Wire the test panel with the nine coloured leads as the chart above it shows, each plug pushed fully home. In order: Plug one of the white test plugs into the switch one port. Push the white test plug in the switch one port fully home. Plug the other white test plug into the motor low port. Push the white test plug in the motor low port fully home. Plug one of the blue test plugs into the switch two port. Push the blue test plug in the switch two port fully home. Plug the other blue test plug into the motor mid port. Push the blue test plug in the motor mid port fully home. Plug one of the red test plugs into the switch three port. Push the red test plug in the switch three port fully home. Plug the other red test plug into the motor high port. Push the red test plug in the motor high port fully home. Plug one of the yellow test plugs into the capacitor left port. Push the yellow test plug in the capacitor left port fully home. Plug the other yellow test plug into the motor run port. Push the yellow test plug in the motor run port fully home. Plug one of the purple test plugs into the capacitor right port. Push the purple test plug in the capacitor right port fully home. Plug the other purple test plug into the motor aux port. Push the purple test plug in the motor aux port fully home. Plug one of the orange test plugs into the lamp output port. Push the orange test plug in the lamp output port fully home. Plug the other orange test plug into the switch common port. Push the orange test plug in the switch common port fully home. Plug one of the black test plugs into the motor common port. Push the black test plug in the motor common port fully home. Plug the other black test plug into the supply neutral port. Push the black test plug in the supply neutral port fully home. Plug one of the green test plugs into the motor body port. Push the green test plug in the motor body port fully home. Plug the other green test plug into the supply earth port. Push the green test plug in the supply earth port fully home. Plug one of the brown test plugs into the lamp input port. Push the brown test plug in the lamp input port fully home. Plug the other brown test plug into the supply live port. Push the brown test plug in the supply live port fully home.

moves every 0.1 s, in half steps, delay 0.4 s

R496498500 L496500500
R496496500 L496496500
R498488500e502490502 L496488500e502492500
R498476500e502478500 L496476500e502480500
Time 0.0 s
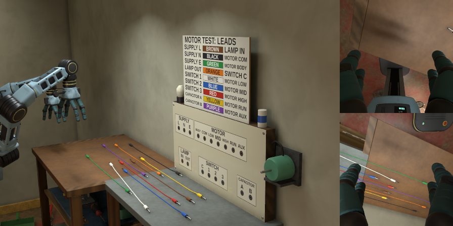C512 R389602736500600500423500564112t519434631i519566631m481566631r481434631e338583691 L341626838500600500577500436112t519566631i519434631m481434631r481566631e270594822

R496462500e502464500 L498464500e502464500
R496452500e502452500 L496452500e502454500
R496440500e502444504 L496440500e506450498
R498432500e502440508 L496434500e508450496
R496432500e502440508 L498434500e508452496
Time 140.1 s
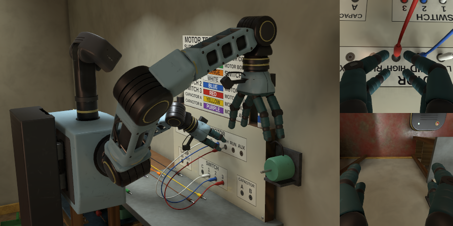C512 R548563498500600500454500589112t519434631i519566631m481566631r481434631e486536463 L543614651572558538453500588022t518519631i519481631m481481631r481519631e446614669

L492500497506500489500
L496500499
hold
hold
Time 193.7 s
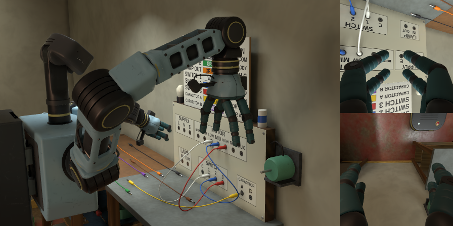C512 R530563489500600500454500589112t519434631i519566631m481566631r481434631e468536455 L495609669555554564424499565022t519519631i519480631m481481631r481519631e397589674

L609514382510528487500e609514449
L599538392510526487500
L590566405507524488500
L575598424506520489500
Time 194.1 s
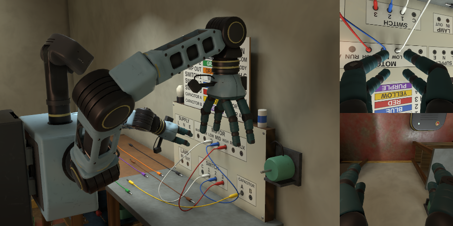C512 R530563488500600500454500589112t519434631i519566631m481566631r481434631e468536455 L514609649567546558435500576022t519519631i519480631m481481631r481519631e420592670

L565624441503518492500
L558634456502514494500
L556634469502512494500e527556455
L554616485501510496500
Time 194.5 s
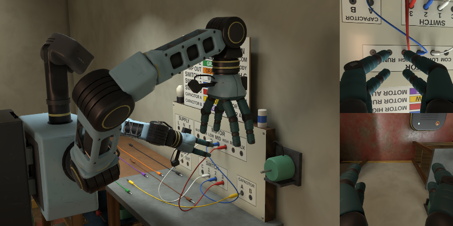C512 R530563488500600500454500589112t519434631i519566631m481566631r481434631e467536454 L532616631577539550446500584022t519519631i519480631m481481631r481519631e437596662

L550594500
L540570510
L531554516500502500500
L519542514
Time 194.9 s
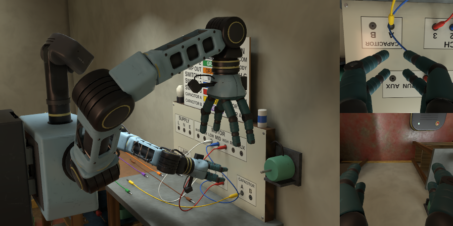C512 R530563488500600500454500589112t519434631i519566631m481566631r481434631e467536454 L543637623582535545452500588022t519519631i519480631m481481631r481519631e444606654

L510532513
L503524510
L499516504
L498510503
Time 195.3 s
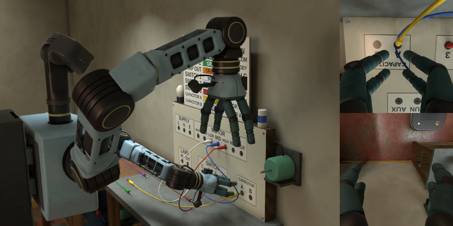C512 R530563488500600500454500589112t519434631i519566631m481566631r481434631e467536454 L550649624583534543454500589022t519519631i519480631m481481631r481519631e447611648

hold
hold
hold
hold
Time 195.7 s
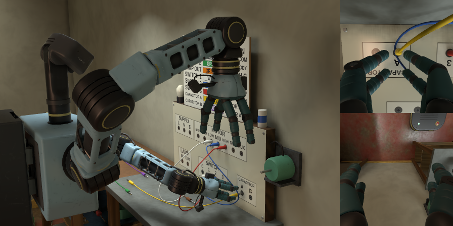C512 R530563488500600500454500589112t519434631i519566631m481566631r481434631e467536454 L551653625583534543454500589022t519519631i519480631m481481631r481519631e447613646

hold
L498498503
L496498505
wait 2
L497498500
hold
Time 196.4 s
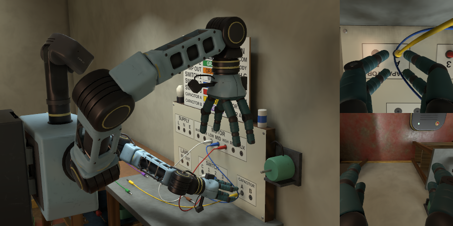C512 R530563488500600500454500589112t519434631i519566631m481566631r481434631e467536454 L551653625583534543454500589022t519519631i519480631m481481631r481519631e447613646

hold
L493502502502500494500t500496500i500506500m500505500r500496500
L490506503506500489500
L490506503508500486500t500495500i500506500m500505500r500496500
L492504501508500486500t500495500i500506500m500505500r500496500
L493502500507500488500t500495500i500506500m500505500r500496500
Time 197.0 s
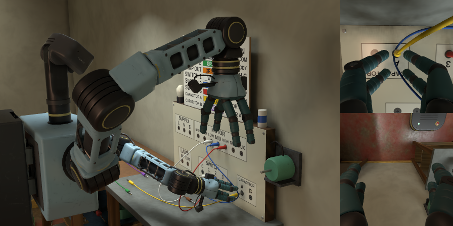C512 R530563488500600500454500589112t519434631i519566631m481566631r481434631e467536454 L551653626583534543454500589022t519519631i519480631m481481631r481519631e447613647

L496500499506500489500t500495500i500506500m500505500r500496500
L496500499503500492500t500495500i500501499m500505500r500496500
L497498500502500494500t500501500i500501499m500505500r500496500
Lm500505500r500496500
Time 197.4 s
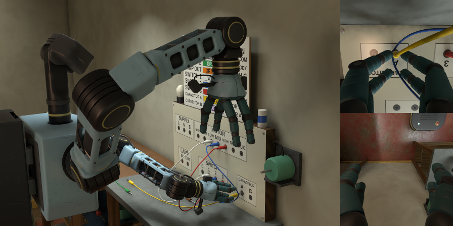C512 R530563488500600500454500589112t519434631i519566631m481566631r481434631e467536454 L550654626585527544454500589010t519513631i519487631m481487631r481515631e446615646

Lr500496500
L497500500r500496501
Lt500499500r500497500
Lt500489496i500516493m500516492r500486493
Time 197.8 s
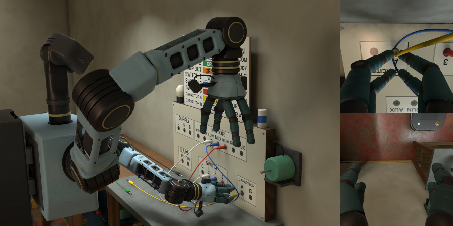C512 R530563488500600500454500589112t519434631i519566631m481566631r481434631e467536454 L550654626587522545454500589006t519510632i519488632m481492631r481510631e446616646

Lt500480490i500529483m500529481r500473482
Lt500474484i500538473m500538470r500464472
hold
L497496500m500536471
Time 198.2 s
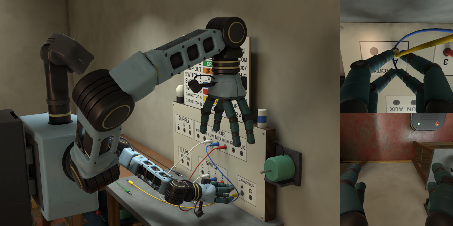C512 R530563488500600500454500589112t519434631i519566631m481566631r481434631e467536454 L550654626587521545454500589007t519512631i519489631m481494632r481508632e446616646

L500494500
L503492500i500535474
L504490501
L508492503
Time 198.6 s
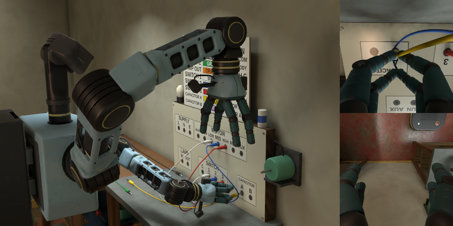C512 R530563488500600500454500589112t519434631i519566631m481566631r481434631e467536454 L550654626587521545454500589001t519509630i519492630m481497631r481506631e446616646

L512494507
L516496509
L517496510
L519498512e510492493
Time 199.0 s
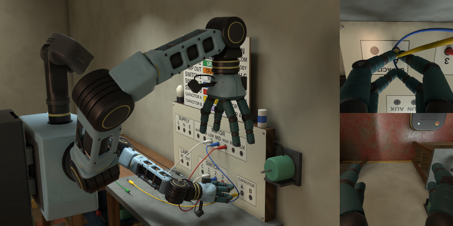C512 R530563488500600500454500589112t519434631i519566631m481566631r481434631e467536454 L550653625587521545454500589001t519509630i519492630m481496631r481506631e446616645

L519496512
L522498514
L524498515
L524500515
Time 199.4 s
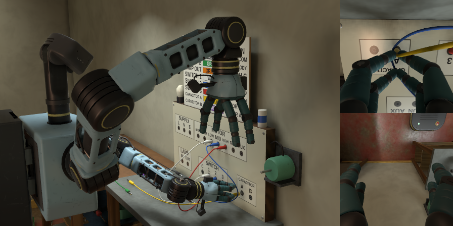C512 R530563488500600500454500589112t519434631i519566631m481566631r481434631e468536454 L552653626587522545454500589001t519509630i519492630m481496631r481506631e447616645

L521498516
L518498513
hold
L513498512t500477487i500533476m500534473r500467475
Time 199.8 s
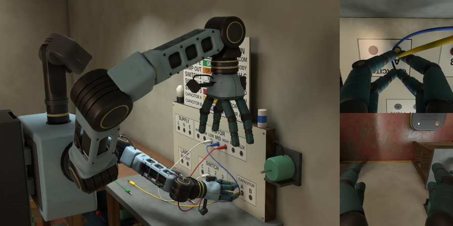C512 R530563488500600500454500589112t519434631i519566631m481566631r481434631e468536455 L555652627587522545454500589001t519509630i519493630m481496631r481506631e448615644

L504500508t500487493i500520488m500520486r500480487
L499500504t500501499i500500498m500497497r500501497
L498500503t500509501i500489501m500485500r500513500
L496498502t500510502i500487502
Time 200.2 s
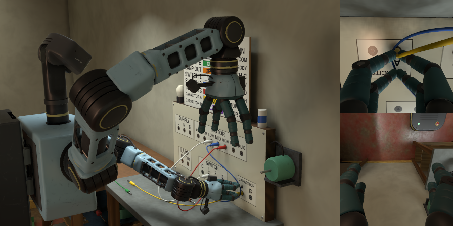C512 R529562488500600500454500589112t519434631i519566631m481566631r481434631e468536455 L556652627587522545454500589001t519510630i519493630m481496631r481506631e449615643

Lt500510502i500487502
Lt500503501i500494501r500505501
Li500499500
hold
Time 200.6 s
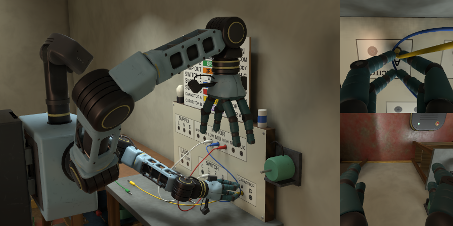C512 R530563488500600500454500589112t519434631i519566631m481566631r481434631e468536455 L556652627587522545454500589006t519512629i519490629m481492629r481509629e448615643

Lt500499500m500499500
Li500501500
hold
hold
